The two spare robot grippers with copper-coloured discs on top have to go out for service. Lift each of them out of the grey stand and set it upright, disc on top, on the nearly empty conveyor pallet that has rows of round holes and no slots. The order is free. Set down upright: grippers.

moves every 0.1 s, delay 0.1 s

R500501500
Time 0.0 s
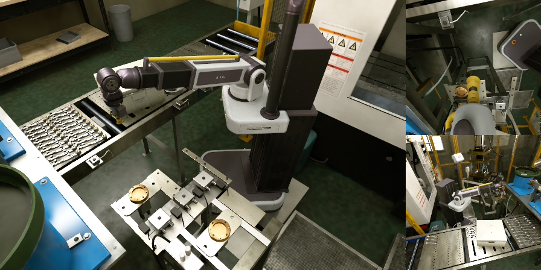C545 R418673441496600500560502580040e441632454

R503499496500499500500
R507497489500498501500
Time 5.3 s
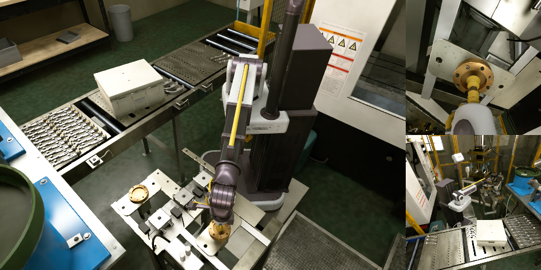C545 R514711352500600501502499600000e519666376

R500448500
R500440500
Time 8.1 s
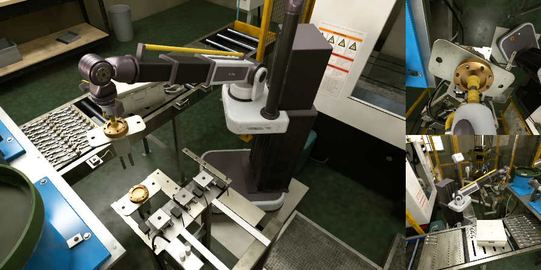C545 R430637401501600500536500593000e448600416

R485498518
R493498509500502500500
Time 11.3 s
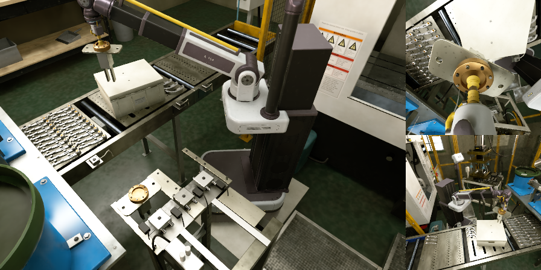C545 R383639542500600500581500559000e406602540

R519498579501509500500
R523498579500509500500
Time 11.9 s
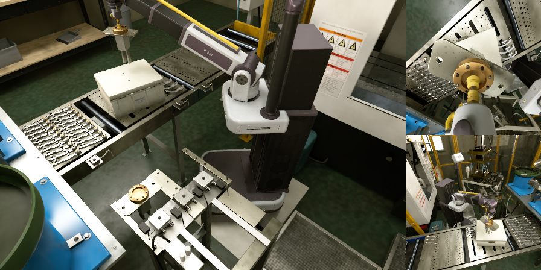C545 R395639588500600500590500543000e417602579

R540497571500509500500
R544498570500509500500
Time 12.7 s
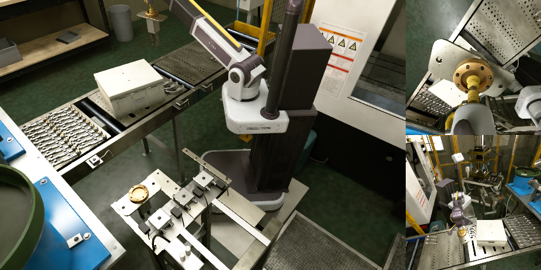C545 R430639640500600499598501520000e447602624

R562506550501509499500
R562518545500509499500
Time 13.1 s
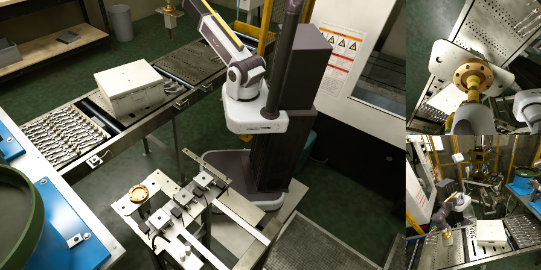C545 R453642660500600500600500509000e467605641

R557544533501507500500
R552546527500506500500
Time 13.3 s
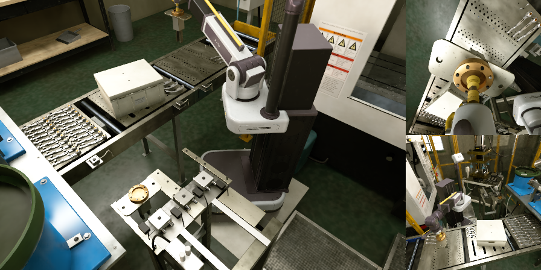C545 R464650668500600500600500504000e477612647

R543545521500504500500
R531541514
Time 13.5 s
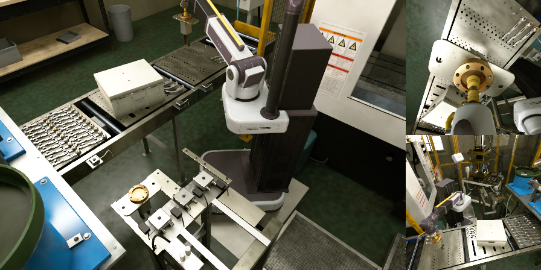C545 R475660674500600500600500500000e486620652

R522536509
R513527504
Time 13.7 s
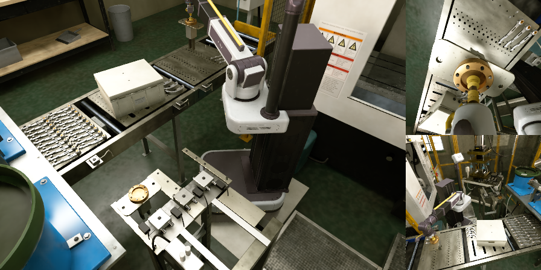C545 R482668677500600500600500498000e492628655

R507517501
R503507500
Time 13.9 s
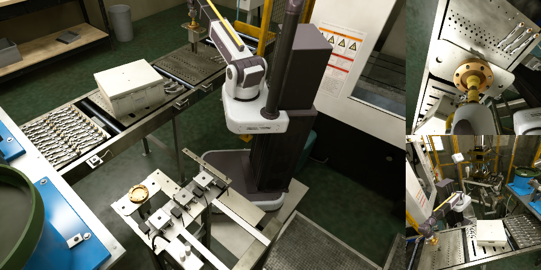C545 R485675678500600500600500498000e494634656

hold
hold
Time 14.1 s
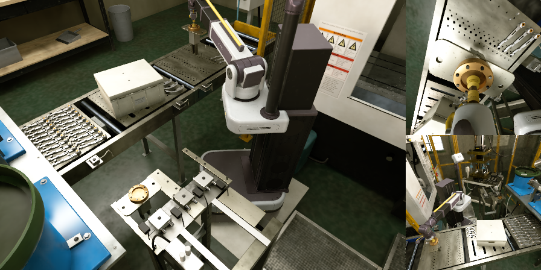C545 R485677679500600500600500498000e495636656

hold
hold
hold
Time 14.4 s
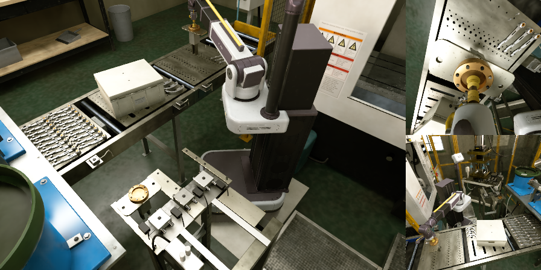C545 R485677679500600500600500498000e495636656

R500498498
hold
R500497498
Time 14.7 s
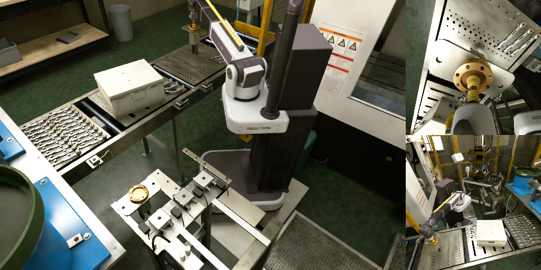C545 R485677678500600500600500498000e495636656

hold
hold
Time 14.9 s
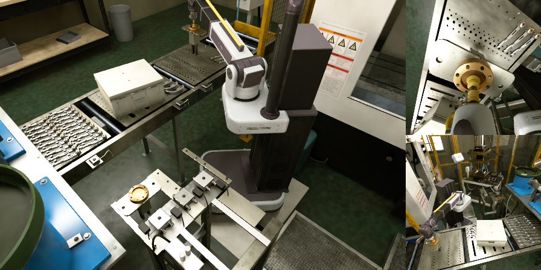C545 R485677678500600500600500498000e495636656

hold
R501498499
R501500499
R501503499
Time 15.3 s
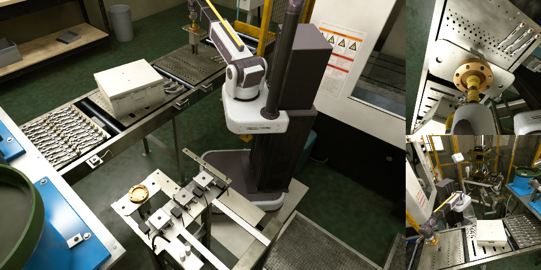C545 R485677678500600500600500498000e495636655

R500504499
R500504499
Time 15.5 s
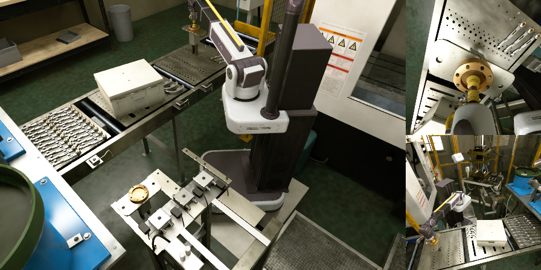C545 R485678678500600500600500498000e495636655

R500503499
R501504499
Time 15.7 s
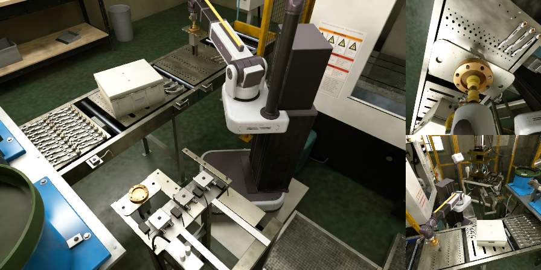C545 R485679678500600500600500498000e495638655

R501504499
R501504499
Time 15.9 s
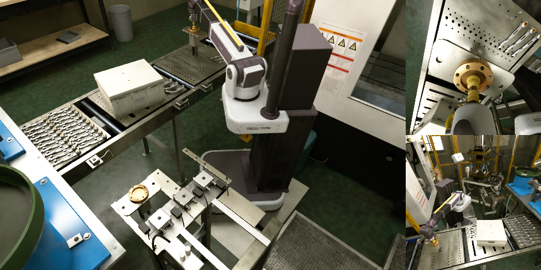C545 R485681678500600500600500498000e495639655

R500504500
R500504500
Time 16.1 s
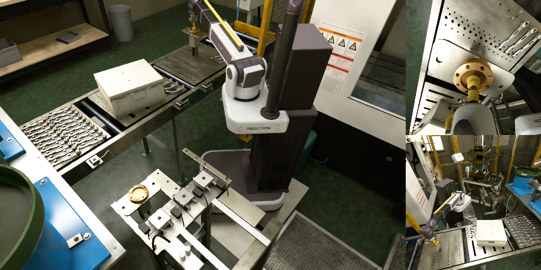C545 R485682678500600500600500498000e495640655

R500504499
R501503499
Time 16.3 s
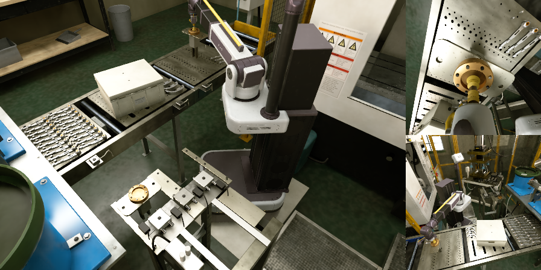C545 R485683678500600500600500498000e495641655

R501503499
R501504499
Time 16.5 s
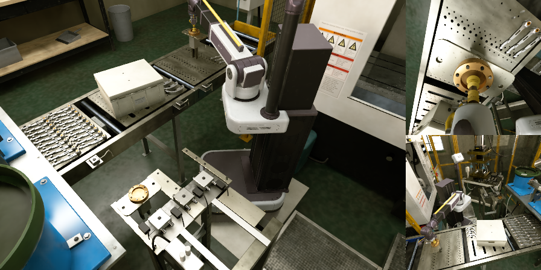C545 R485684678500600500600500498000e495642655

R500504499
R500504499
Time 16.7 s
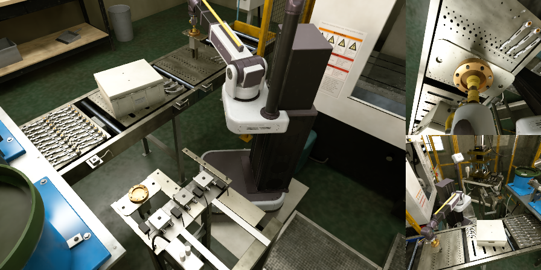C545 R485686678500600500600500498000e495643655

R500504499
R500498499
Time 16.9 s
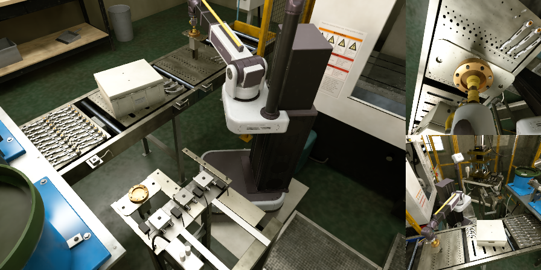C545 R485686678500600500600500498000e495643655

hold
hold
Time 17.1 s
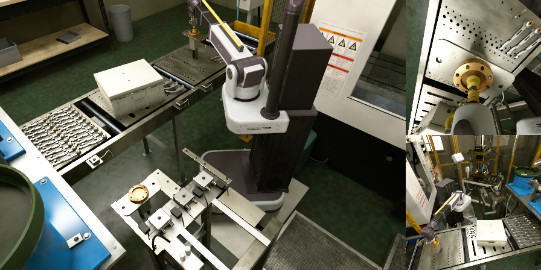C545 R485686678500600500600500498000e495644655

R501498499
hold
